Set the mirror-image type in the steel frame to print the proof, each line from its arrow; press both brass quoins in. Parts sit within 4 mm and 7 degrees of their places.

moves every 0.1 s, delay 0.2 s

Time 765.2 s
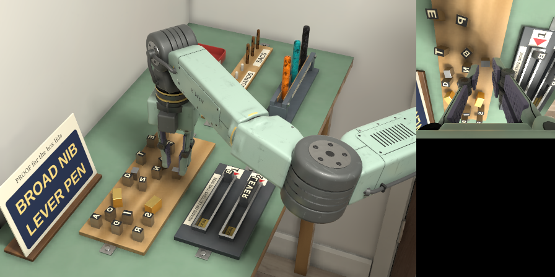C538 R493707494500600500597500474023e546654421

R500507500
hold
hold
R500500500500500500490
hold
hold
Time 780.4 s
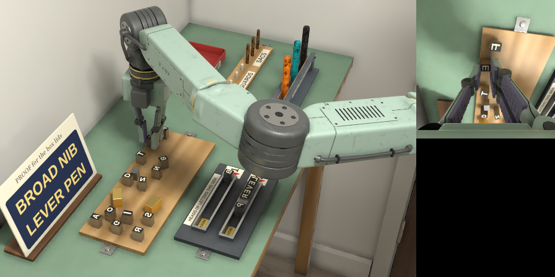C538 R479711518500600500596500472016e532655445

R500493500
R500485500
R500482500
R501483499
R505487493501501500500
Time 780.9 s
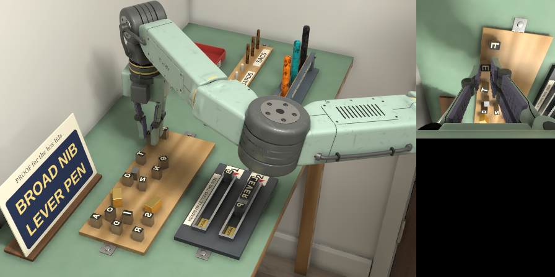C538 R479707518500600500596500472016e532654445

R512492484501501501500e509500479
R522496470500502501500e517501464
R530499460500502501500e525502453
R535500454501503501500e531502449
R535500455501503501500e534503452
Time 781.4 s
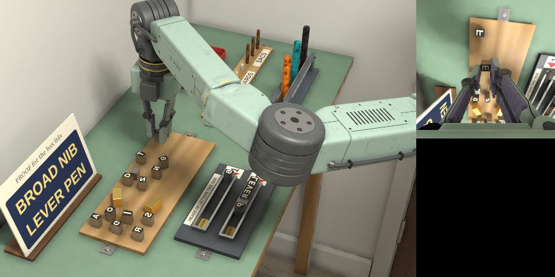C538 R485702509498600500595502470016e536652437

R536500454500503501500e538505453
R536500454500502501500
R536500453500502501500
R535501454501503501500
R536501453501503501500
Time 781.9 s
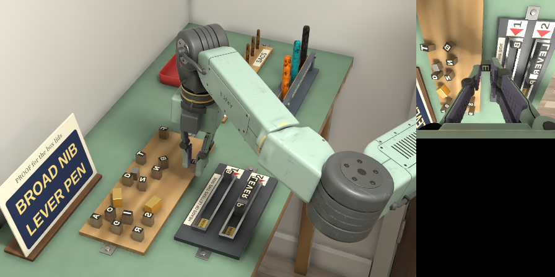C538 R504702486494600502594506466016e555654412

R534501456500503501500
R527503466500502501500
R517506477
R508511489
R502514497
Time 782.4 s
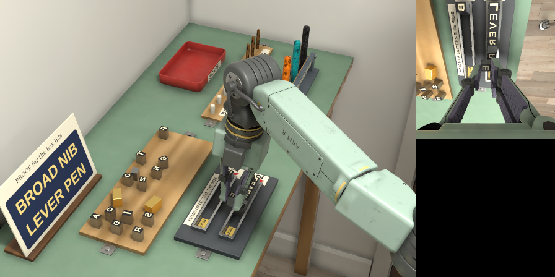C538 R520703465491600504592510462016e581658395

R500510501
hold
hold
hold
R500501501500501500500
R500503502
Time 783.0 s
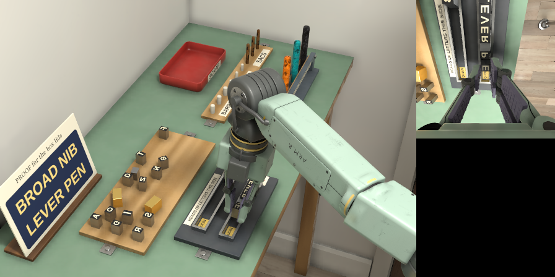C538 R521707463492600503592509462016e584661393

R500505502
R500505502
R500505501
R500505501
R500505501
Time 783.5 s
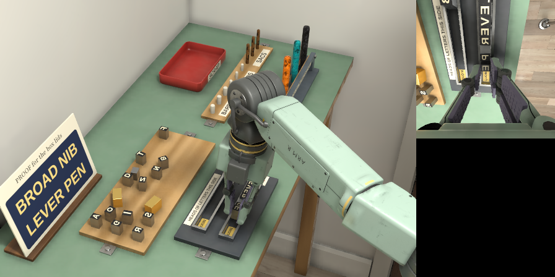C538 R521709464492600503592509461016e584662393

R501502503
hold
hold
hold
R500500500500500500510
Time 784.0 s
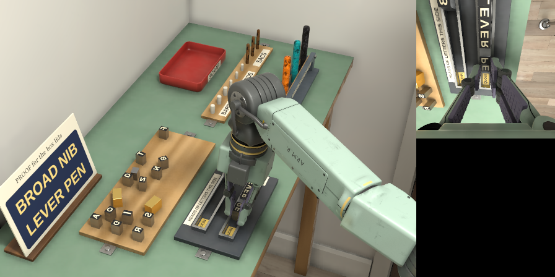C538 R522711465492600503592509461016e583662393

R500500500500500500508
hold
hold
R500497500
R500490500
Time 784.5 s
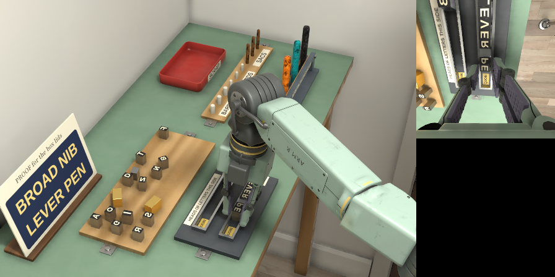C538 R522711465492600503592509461024e583662393

R495485503500504500500
R486484507500512499500
R472488514499525498500
R456494522498538498500
R445499527498547498500
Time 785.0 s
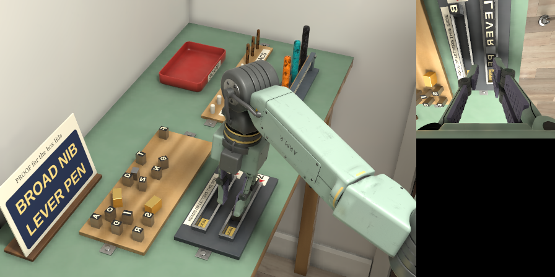C538 R518705467493600504587508451024e580660395

R441500529498551499500
R441500529497552500500
R442500528496551500500
R450502524497543501500
R462504518498533501500
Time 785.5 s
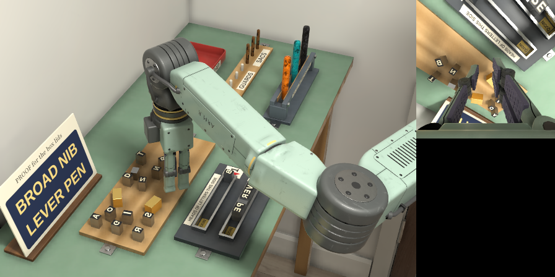C538 R490704480500600503521503402024e554659412

R478505510499520502500
R490503504
hold
hold
hold
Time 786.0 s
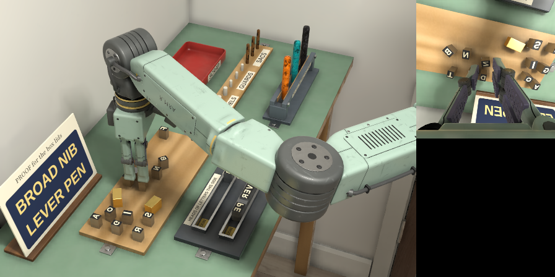C538 R476705487500600500480500402024e542659426

R501505500500500500500
R501509500
R500513500
R500513500
R500509500
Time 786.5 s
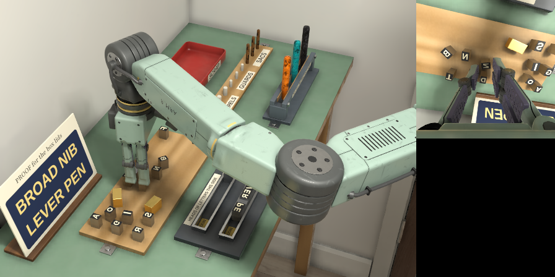C538 R476708487500600500480500402024e542660425

R500503500500501500489
hold
R500500500
hold
R500499500
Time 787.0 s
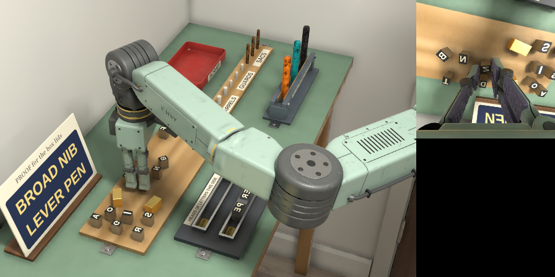C538 R476711487500600500479500402017e542661425

R500493500
R500486500
R500482500
R501483499500499500500
R507487496500493500500
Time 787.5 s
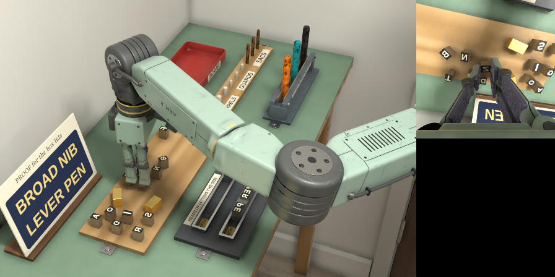C538 R476707487500600500479500402016e542660425

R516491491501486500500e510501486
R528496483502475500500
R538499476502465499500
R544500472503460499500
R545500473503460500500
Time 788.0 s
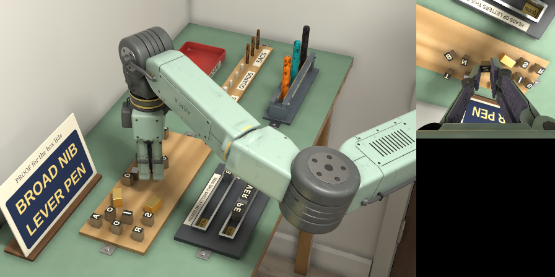C538 R485702482499600502505502400016e546658420

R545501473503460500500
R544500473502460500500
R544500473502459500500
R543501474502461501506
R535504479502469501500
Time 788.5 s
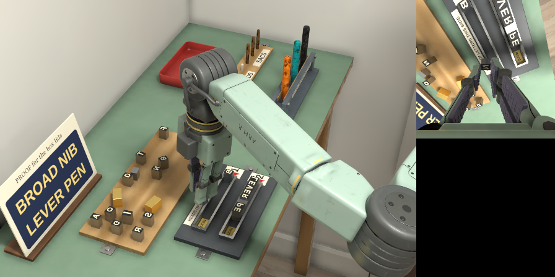C538 R509702467494600504574507433017e573659398

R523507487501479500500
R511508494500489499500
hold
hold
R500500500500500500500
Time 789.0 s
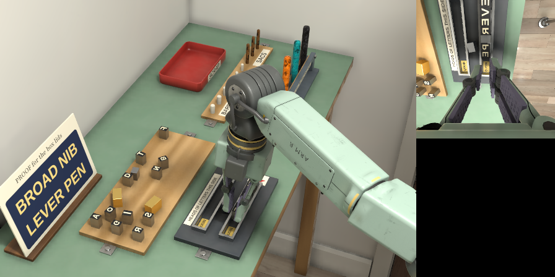C538 R520705461492600503592509461013e585660393

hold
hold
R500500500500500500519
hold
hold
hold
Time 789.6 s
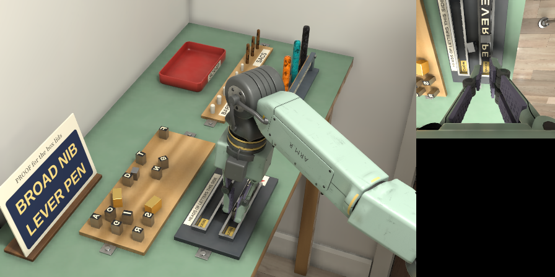C538 R520705461492600503592509461014e585660393

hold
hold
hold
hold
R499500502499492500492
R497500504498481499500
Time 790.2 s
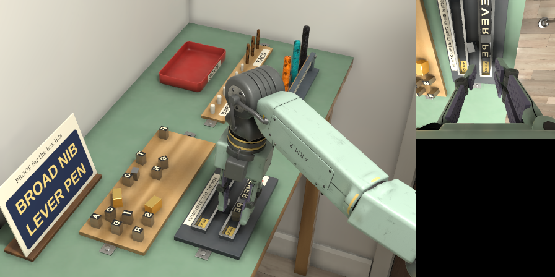C538 R520705461492600503592509461032e585660393

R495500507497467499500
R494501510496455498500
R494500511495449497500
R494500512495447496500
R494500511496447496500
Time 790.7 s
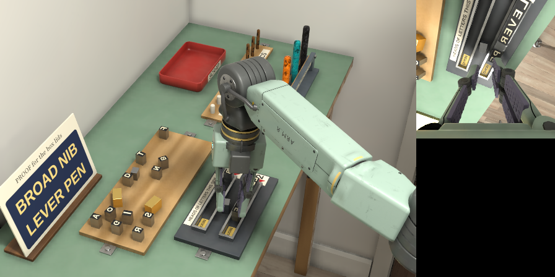C538 R518705464495600495599506512024e579653396

R493500512498447495500
R493500512499447495500
R494501512499448495500
R496501509500460496500e491498507
R497500506500473497500e495501503
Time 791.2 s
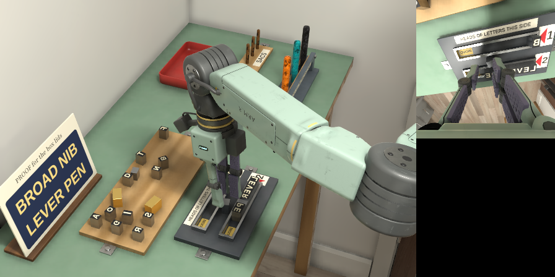C538 R515705470512599492549501587024e567644405

R498499503501486499500
R499500501500495500500
R500500500
hold
hold
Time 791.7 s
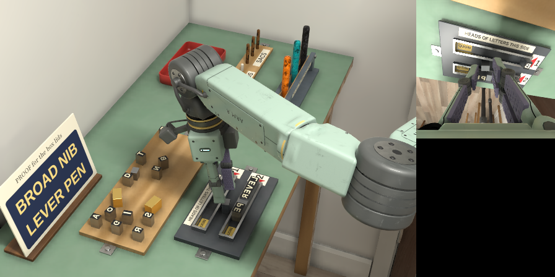C538 R514705472517598497516500599024e564643407

R500501500
R500503500
R500506500
R500506500
R500506500
R500506500
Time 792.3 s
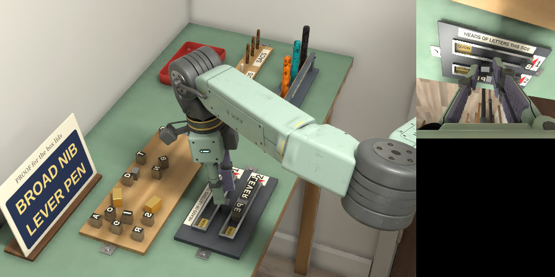C538 R514707472517599497517500599024e564644407

R500506500
R500506500
R500505500
R500504500
R500504500
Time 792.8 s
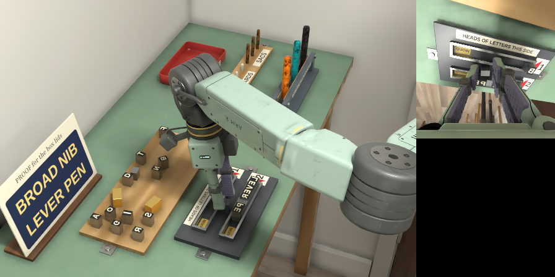C538 R514709472517599497517500599024e564645407

hold
hold
hold
R500500500500500500487
hold
hold
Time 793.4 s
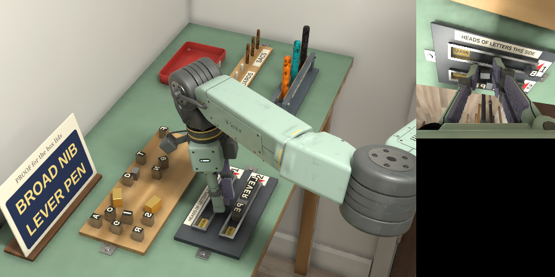C538 R514711472517599497517500599024e563646407

hold
hold
hold
R500500500500500500494
hold
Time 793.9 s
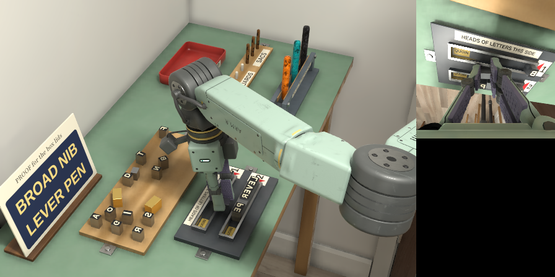C538 R514711472517599497517500599016e563646407

R500498500
R500490499
R500481499
R501474500
R500475502501501501500
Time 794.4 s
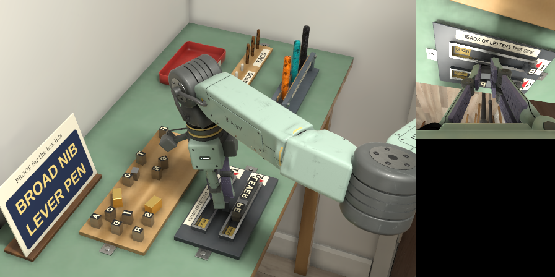C538 R514708472517599497517500599016e564645407

R498485505501504503500
R497495511502509507500
R495501519504516513500
R493502525506520517500
R492501528508522519500
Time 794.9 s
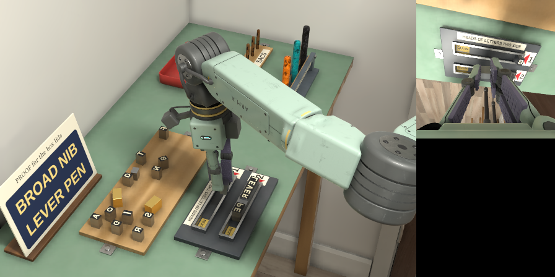C538 R513701475510600498525500597016e565641407

R492501529509523518500
R493501528511523517500
R493501529513523516500
R493501529514523515500
R493501529515523514500
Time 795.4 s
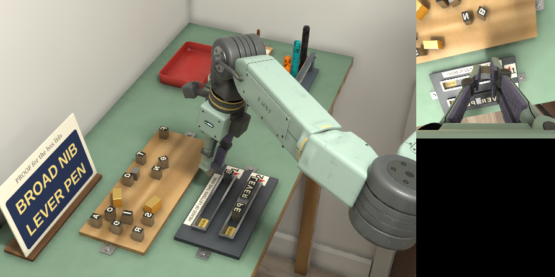C538 R509701490480597515561500579016e567648404

R493501529516523513500
R494500529517523512500
R494501529518523510500
R494501528518522508500
R494501529519523507500
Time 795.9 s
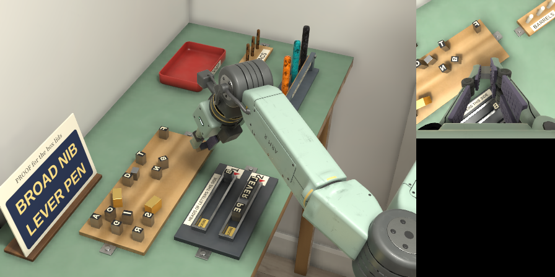C538 R505702505472582550588500548016e570668400

R495500526518521506500
R497500520515516504500
R498503514510511502500
R499511506
R500519502
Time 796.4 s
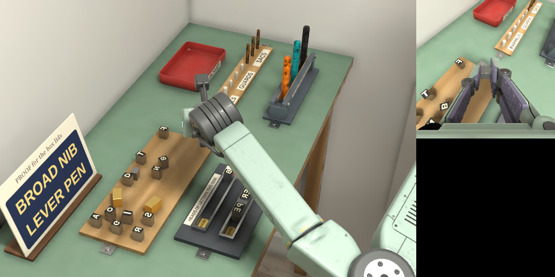C538 R503702517488560579599500515016e569692405

R501520500
R500516500
R500509499
R500503499
hold
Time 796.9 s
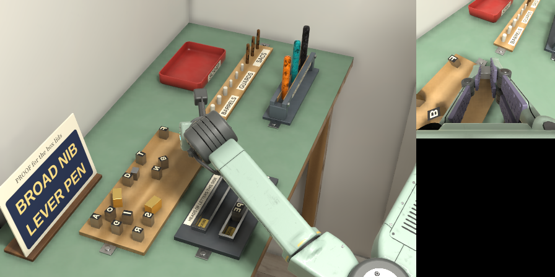C538 R503710518490559580599500513016e570699407

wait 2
R500501500
R500502500
R500503500
R500503500
hold
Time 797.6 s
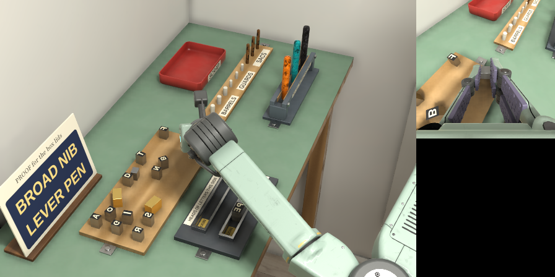C538 R503711518490559580599500513016e570699407

hold
R500502500500500500510
R500502500499500500509
hold
hold
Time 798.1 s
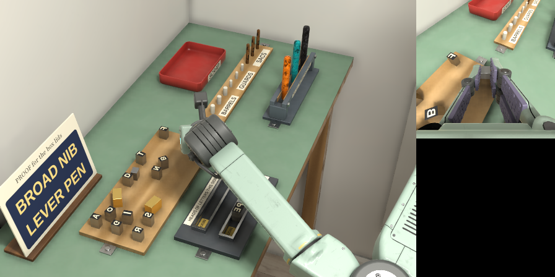C538 R503712518490558581599500513019e571700407

hold
hold
R500497499
R500488496
R500478494
R501472496
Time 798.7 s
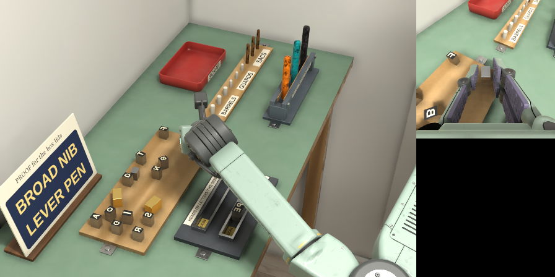C538 R503711518490559580599500513025e570699406

R501474500
R500485501496500500500
R499497501491500499500
R499502502485500498500
R500504502480500497500
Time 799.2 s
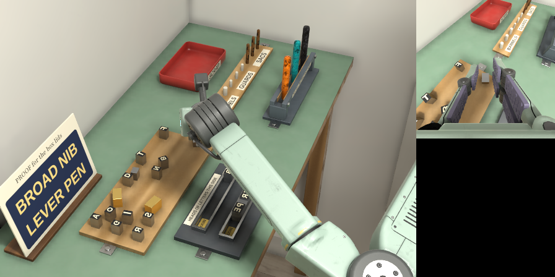C538 R503701517490562578599500513025e566690405

R500504502478500497500e471455515
R499504502478500498500
R499503502478500498500
R500504502477500497500
R500504502477500497500
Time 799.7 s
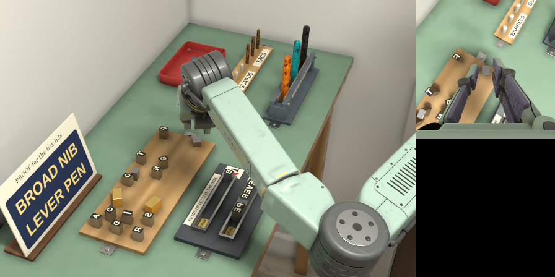C538 R503702518493584555599500513025e555672410

R500503502477500497500
R500503501477500497500
R500502502479500498500
R500502502484500499500
R500501501489500499500
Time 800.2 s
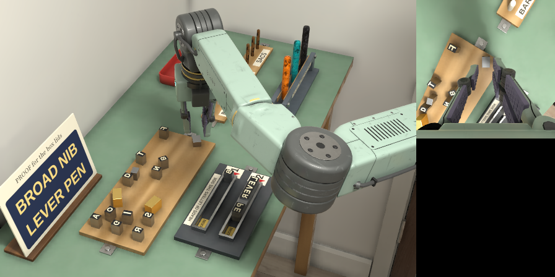C538 R503704519498599517599500513025e542651427

hold
hold
hold
hold
R500500503496500500500
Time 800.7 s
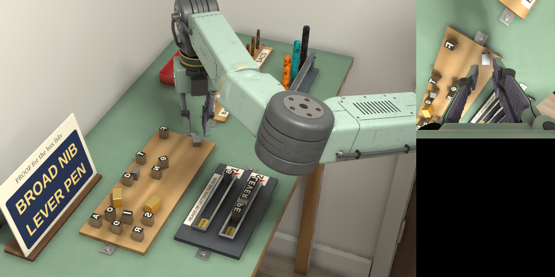C538 R503704519500600500599500513025e538645436

R499500506491500499500
R499500512485500498500
R499501515480499497500
R499500514481499498500
R499499509487500499500
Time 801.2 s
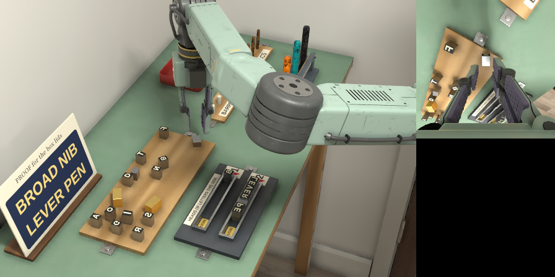C538 R502705522502599485599500513025e535643444

R500499504494500500500
R500500502498500500500
hold
hold
hold
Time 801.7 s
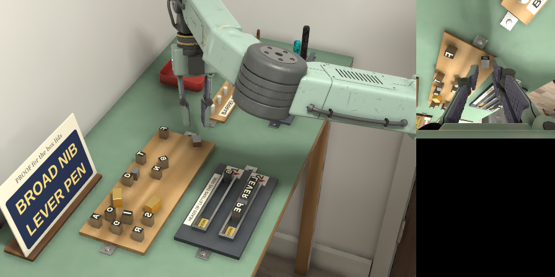C538 R502704526504595469599500513025e531640460

R500501499
R500504500
R500506500
R500506500
R500506500500501500500
R500506500
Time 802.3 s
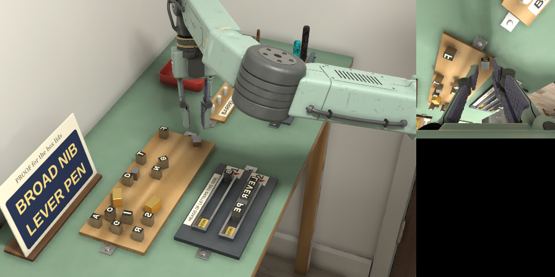C538 R502706526504595469599500513025e530640460

R500506500
R500506500
R500506500
R500506500
R500506500
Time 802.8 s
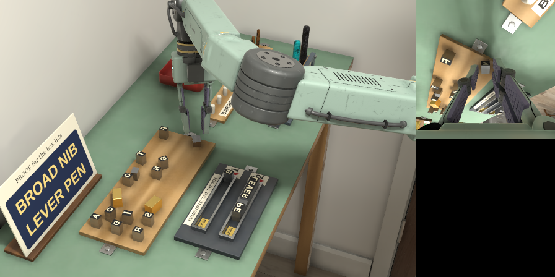C538 R502709526504595469599500513025e530642460

R500506500
R500506500
R500506500
R500505500
R500504500
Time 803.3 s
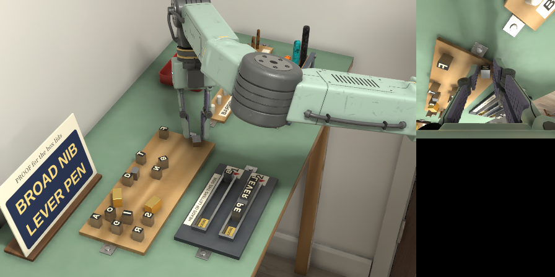C538 R502712526504595469599500513025e530643460

R500503500
hold
hold
R500500500500500500486
hold
hold
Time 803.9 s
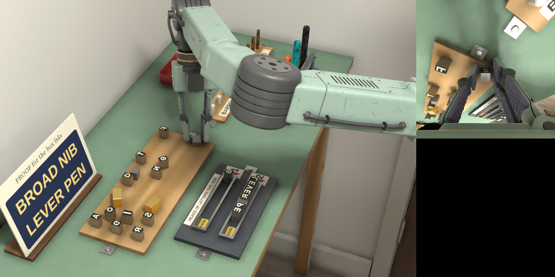C538 R502714526504595469599500513025e529644460

hold
hold
hold
R500500500500500500494
R500495500
